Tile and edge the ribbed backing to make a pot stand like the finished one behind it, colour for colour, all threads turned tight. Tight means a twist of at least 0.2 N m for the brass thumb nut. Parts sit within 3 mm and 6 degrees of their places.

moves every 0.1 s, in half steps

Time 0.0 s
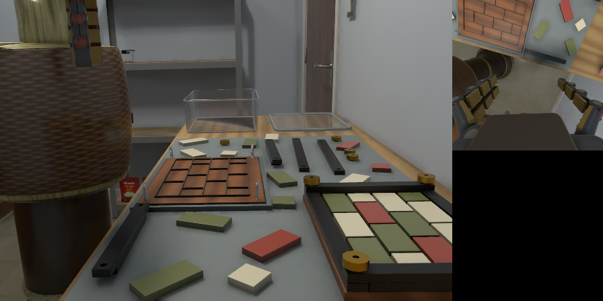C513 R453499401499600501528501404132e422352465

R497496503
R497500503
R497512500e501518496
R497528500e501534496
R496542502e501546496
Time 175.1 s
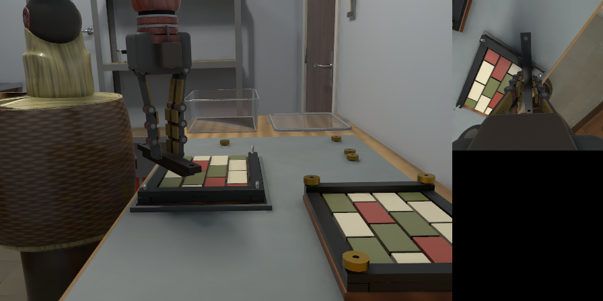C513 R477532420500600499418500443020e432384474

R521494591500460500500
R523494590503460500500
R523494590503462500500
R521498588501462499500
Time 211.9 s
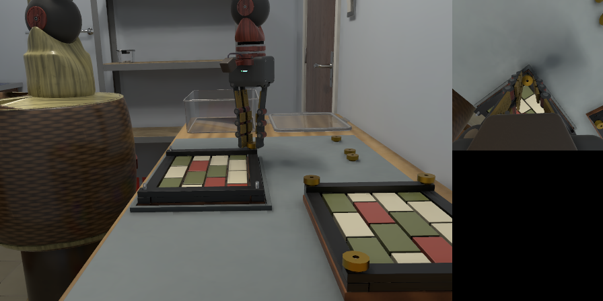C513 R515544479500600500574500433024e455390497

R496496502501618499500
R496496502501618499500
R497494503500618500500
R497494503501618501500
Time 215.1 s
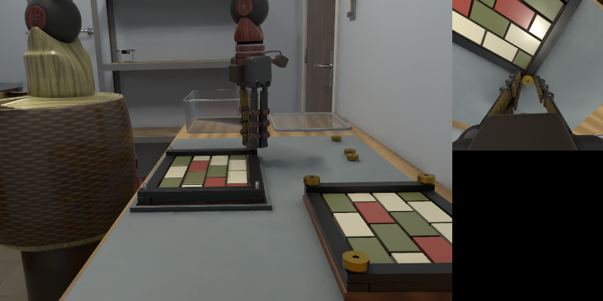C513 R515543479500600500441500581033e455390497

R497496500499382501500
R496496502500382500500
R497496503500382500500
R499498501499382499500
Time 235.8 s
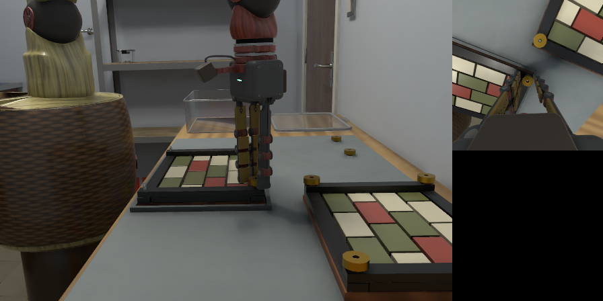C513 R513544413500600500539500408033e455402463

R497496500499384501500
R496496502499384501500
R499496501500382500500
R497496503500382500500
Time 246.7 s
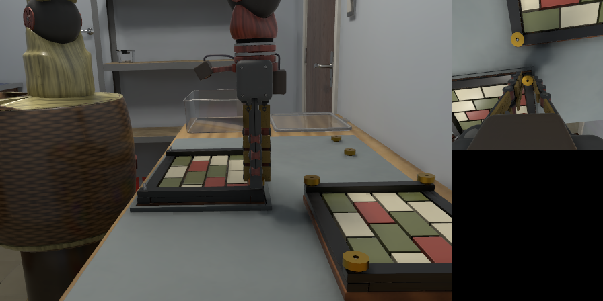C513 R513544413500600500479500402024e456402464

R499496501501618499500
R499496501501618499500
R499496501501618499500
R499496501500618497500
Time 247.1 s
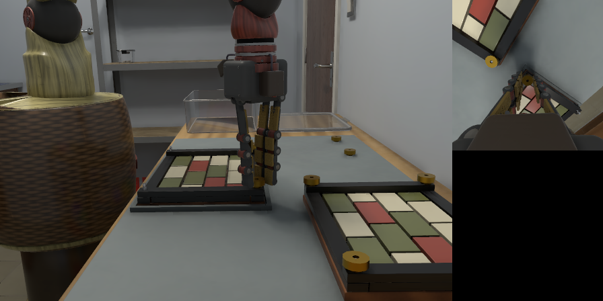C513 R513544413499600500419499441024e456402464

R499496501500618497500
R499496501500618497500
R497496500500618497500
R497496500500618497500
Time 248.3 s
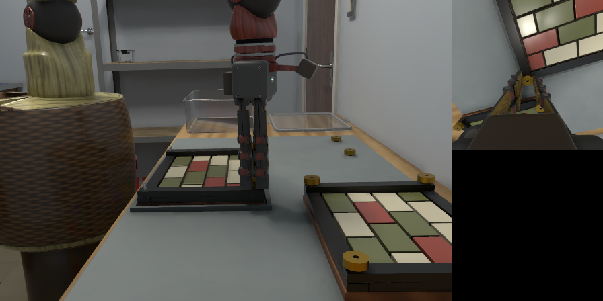C513 R513544413500600500537500593024e456402463

hold
hold
hold
R497496500
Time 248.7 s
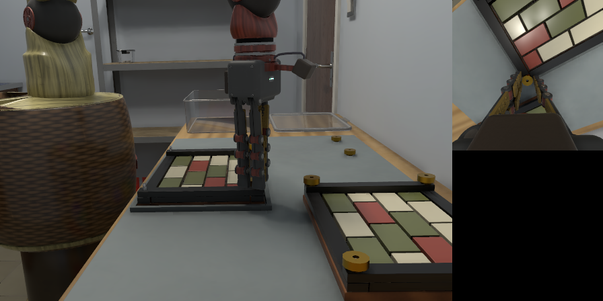C513 R513543413500600500549500587032e455402464

R497498500500500500500
hold
hold
R499496501500454500500
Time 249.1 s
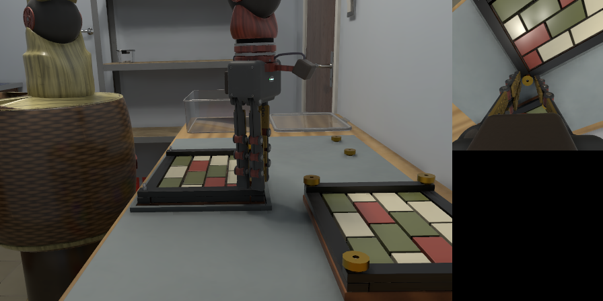C513 R513544413500600500549500587033e456402464

R499496501500408500500
R499496501499384499500
R496496502499382499500
R496496502500382500500
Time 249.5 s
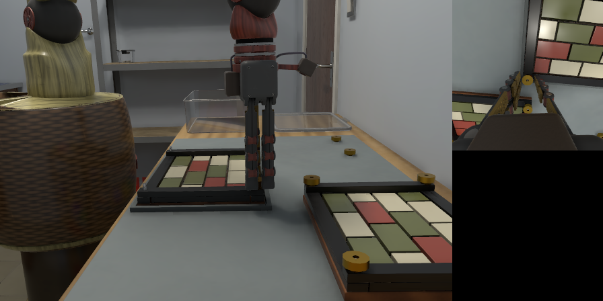C513 R513544413500600500479500598033e455402464

R497496500499382501500
R499496501499382501500
R499496501500384500500
R499496501500384500500
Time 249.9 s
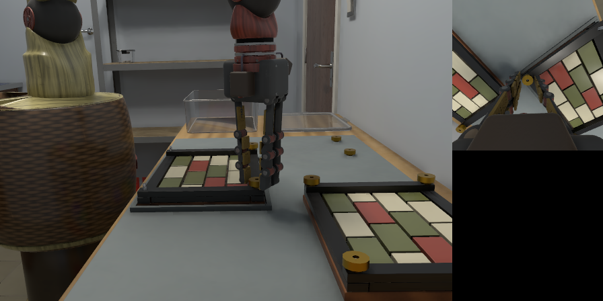C513 R513544413500600500419500559033e456402464

R497496500500382500500
R496496502500382500500
R496496502500382500500
R497496503499382501500
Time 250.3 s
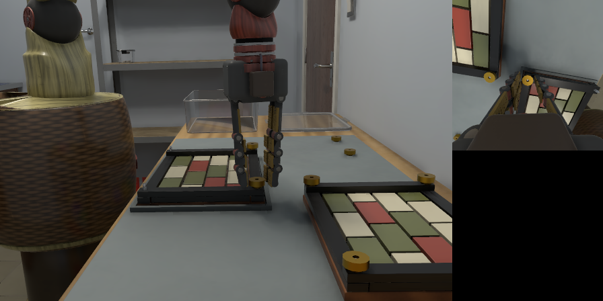C513 R513543413500600500404500471033e455402463

R499496501497382500500
R499496501499384499500
R497498500500384500500
R497498500499382501500
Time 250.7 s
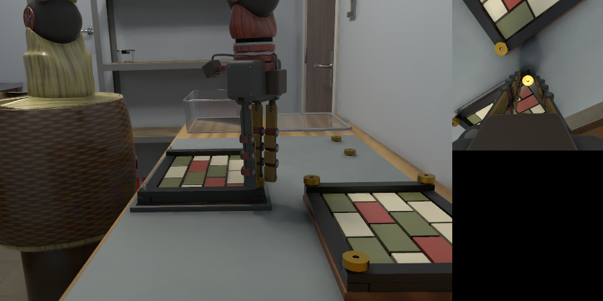C513 R513543413500600500448500415033e455402464

R497498500499382501500
R497496503500382500500
R497496503500382500500
R499496501499382499500
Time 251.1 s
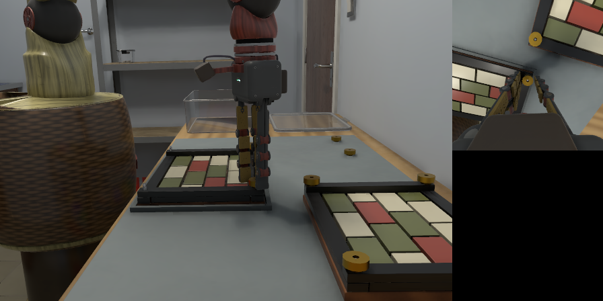C513 R513544413500600500528500404033e455402463

R499496501497382500500
R497496500499384501500
R497496503499384501500
R499496501500382500500
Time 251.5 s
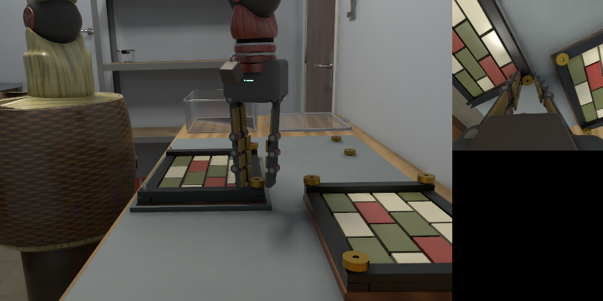C513 R513544413500600500594500465033e456402464

R497496503500382500500
R497496500500382500500
R496496502500390500500
R497496500500428500500
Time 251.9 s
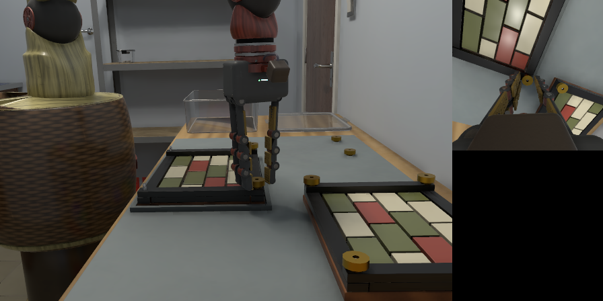C513 R513544413500600500589500545033e455402464

hold
hold
R497496503499500499480
hold
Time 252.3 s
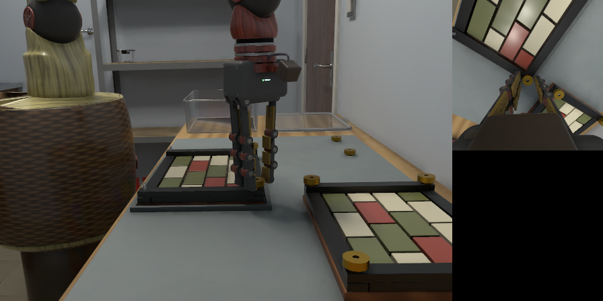C513 R513544413500600500583500556033e455402464

hold
hold
hold
Re511500488
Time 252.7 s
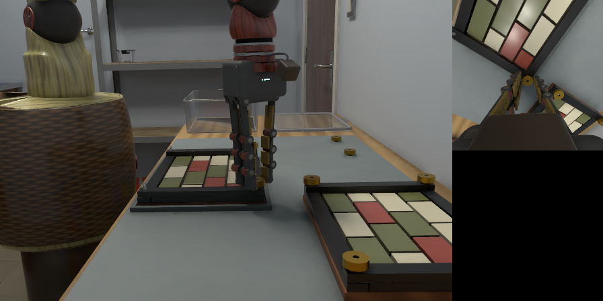C513 R513544413500600500583500556026e455402464

hold
R497496500
hold
hold
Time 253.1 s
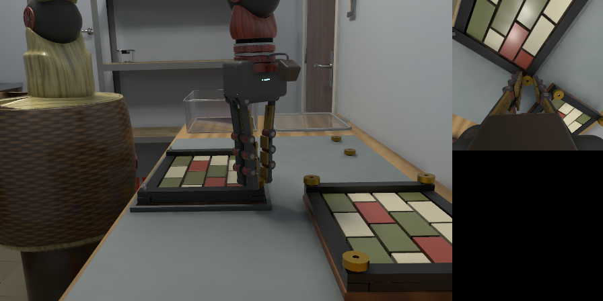C513 R513544413500600500583500556024e456402463

R497496500500508500500
R497496500500546500500
R497496500500588500500
R497496500500614500500
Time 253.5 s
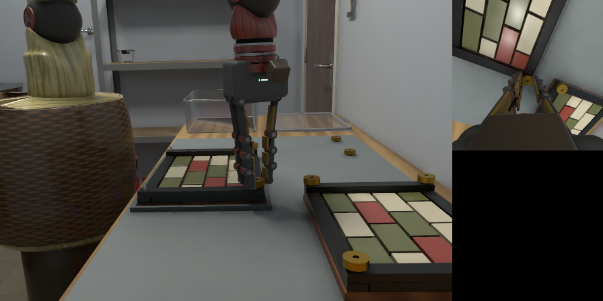C513 R513544413500600500596500529024e456402463

R497496500501618499500
R497496500501618499500
R496496502501618499500
R496496502500620500500
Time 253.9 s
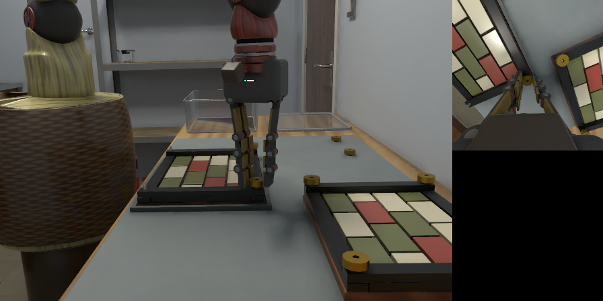C513 R513544413500600500591500458024e456402463

R496496502500620500500
R496496502501618499500
R497496503501618499500
R497496503501618499500
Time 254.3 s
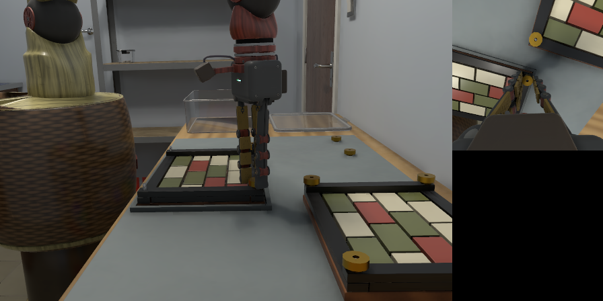C513 R513544412500600500530500405024e456402463

R497496503500618500500
R497496503500618500500
R497496503501618499500
R497496503501618499500
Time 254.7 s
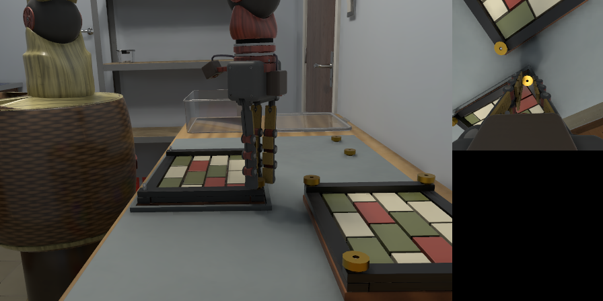C513 R513544412500600500441500420024e456402463

R497494503501618499500
R499494501501618499500
R499494501501616499500
R499494501501616499500
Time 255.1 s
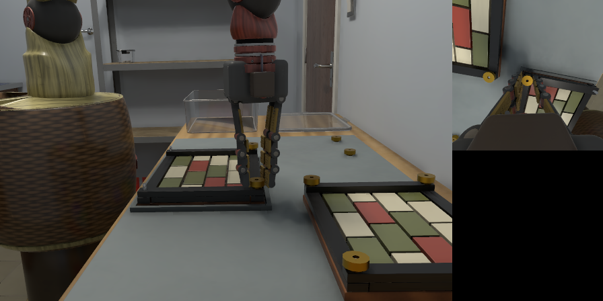C513 R513544413499600500401499489024e456402463

R499494501501618499500
R499494501500618497500
R499494501500618497500
R499494501500618497500
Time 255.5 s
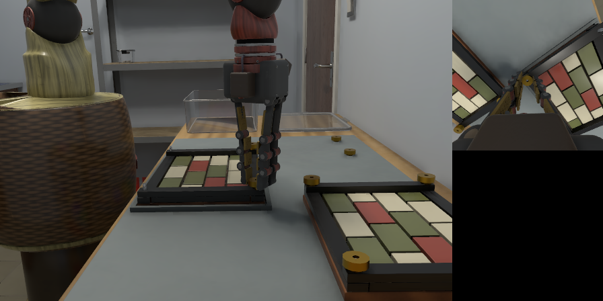C513 R513544413499600500425499566024e456402463

R499494501500618497500
R499494501500618497500
R499494501499618499500
R499494501499618499500
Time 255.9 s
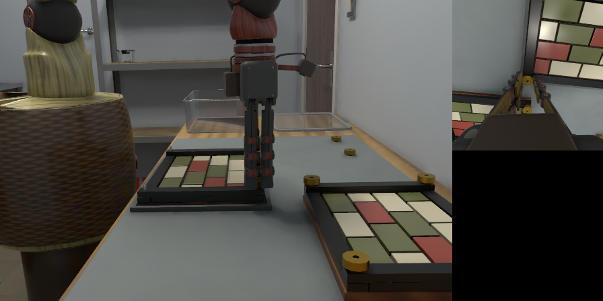C513 R513544413500600500488499599024e456402463

R499494501499610499510
R497494500499572499509
Re508500491
R497494500500504500500
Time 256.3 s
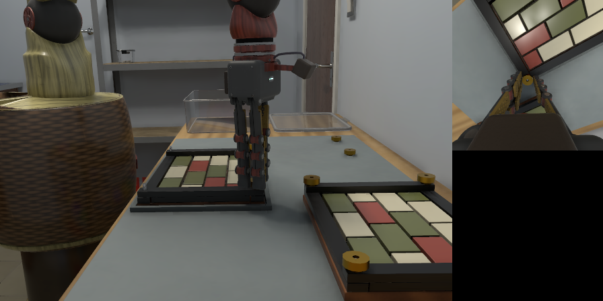C513 R513543413500600500549500587030e456402463

hold
hold
hold
R497498503
hold
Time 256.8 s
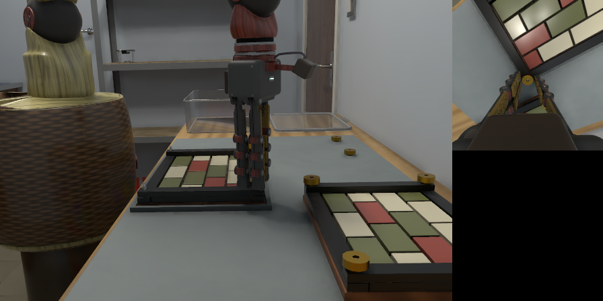C513 R513543413500600500549500587033e456402463

hold
hold
R496496502500454500500
R496496502500408500500
R499496501499384499500
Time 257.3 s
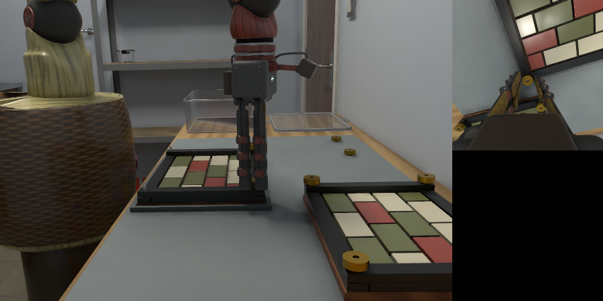C513 R513544413500600500520500598033e456402463

R499496501499382499500
R499496501499382501500
R497496500499382501500
R499496501500382500500
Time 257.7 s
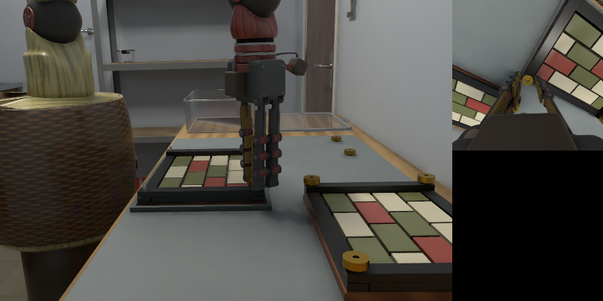C513 R513544413500600500441500581033e456402463

R496496502500382500500
R496496502500382500500
R497496500500382500500
R499496501500382500500
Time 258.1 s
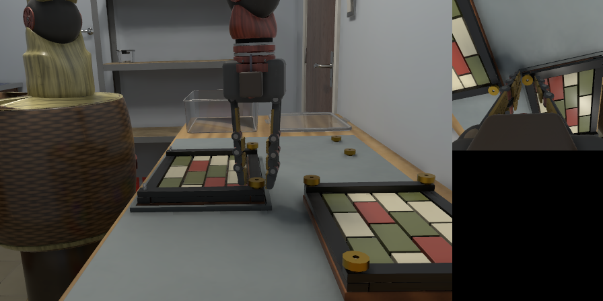C513 R513544413500600500401500511033e456402463

R499496501497382500500
R499496501497382500500
R497496503500382500500
R497496500500382500500
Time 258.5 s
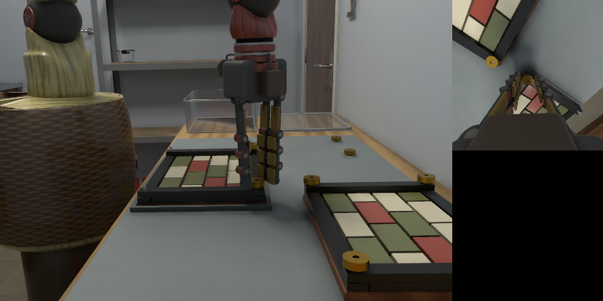C513 R513543413500600500425500434033e456402463

R497496500500382500500
R497496500499382501500
R497496503499382501500
R499496501499382499500
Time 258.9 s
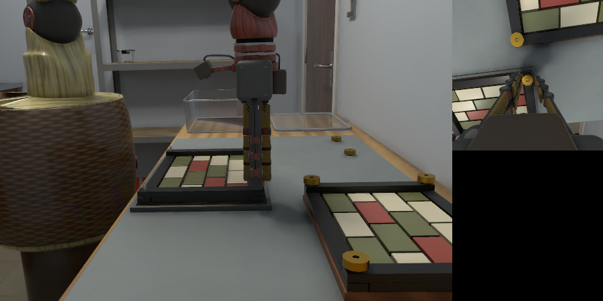C513 R513544413500600500489500401033e456402463

R499496501499382499500
R497496500500382500500
R497496503499382501500
R499496501499384501500
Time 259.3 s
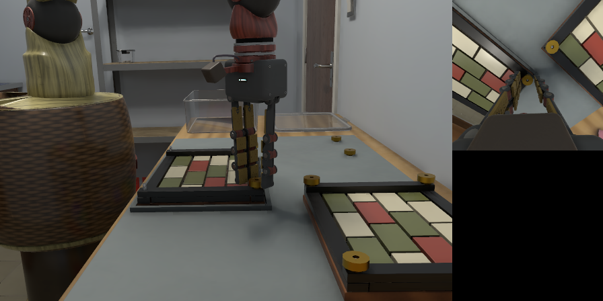C513 R513543413500600500566500425033e456402463

R497496503499382499500
R497496500500382500500
R497496500500382500500
R499498501500382500500
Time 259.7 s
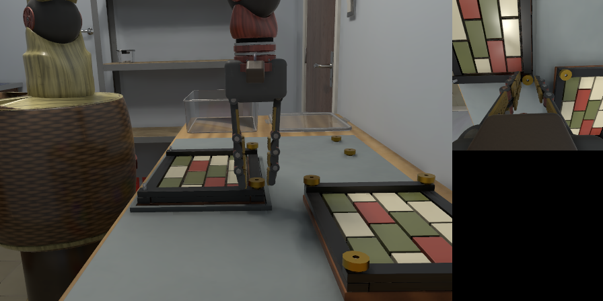C513 R513543413500600500600500508033e456402463

R497498503499390499500
R497496503499428499500
hold
R497496500500496500500
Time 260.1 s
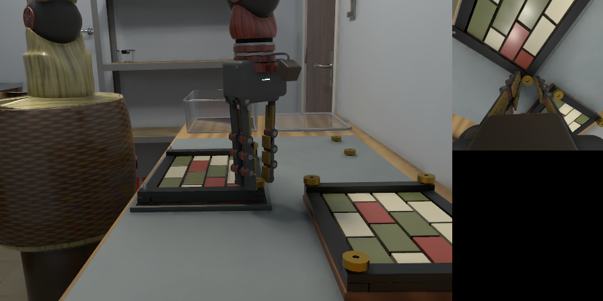C513 R513543413500600500582500557033e456402463

R497496500500500500480
hold
hold
hold
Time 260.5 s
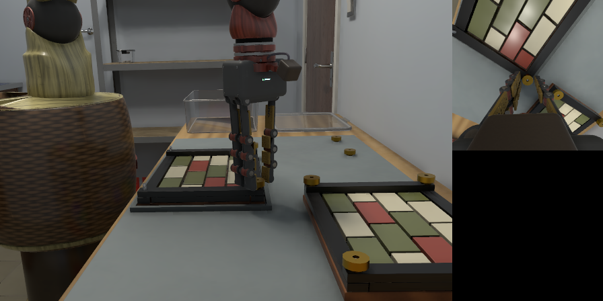C513 R513543413500600500582500557033e456402463

hold
hold
hold
hold
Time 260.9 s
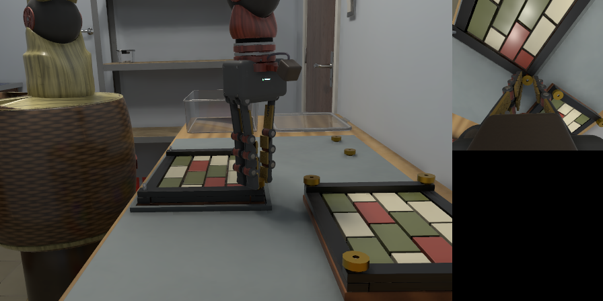C513 R513543413500600500582500557024e456402463

hold
hold
R497498500500508500500
R497498500500546500500
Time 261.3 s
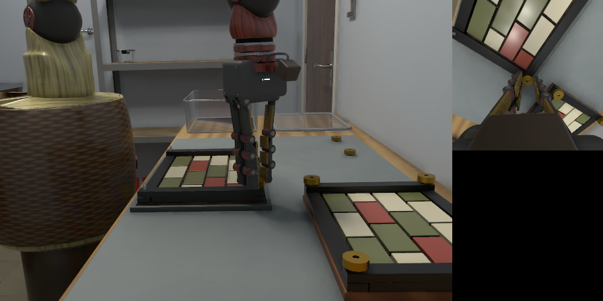C513 R513543413500600500585500553024e456402463

R497496500500588500500
R497496500500612500500
R497496500500618500500
R497496503501618499500
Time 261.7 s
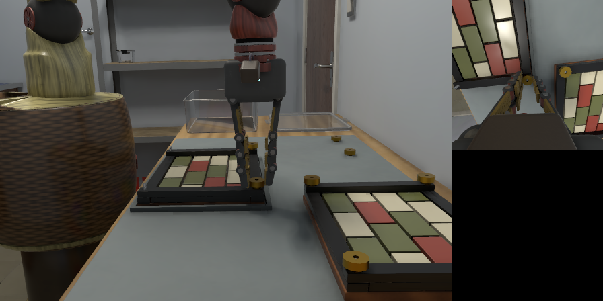C513 R513544413500600500598500479024e456402463

R497496503501618499500
R497496503501618499500
R497496503500618500500
R497496503501618499500
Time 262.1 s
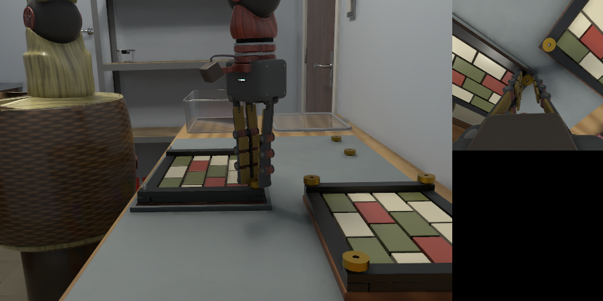C513 R513544413500600500550500414024e456402464

R497496503501618499500
R497496503501620499500
R497496503501618499500
R497496503501618499500
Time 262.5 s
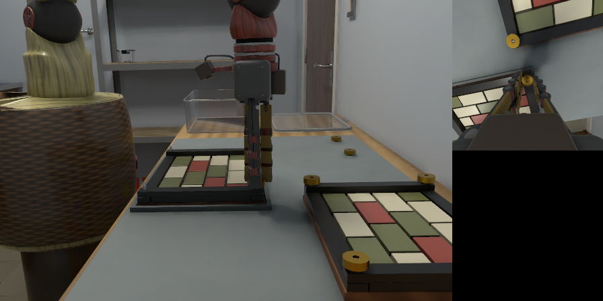C513 R513544412500600499480499402024e456402464

R497496503501618499500
R499496501501618499500
R499496501501618499500
R499496501503618497500
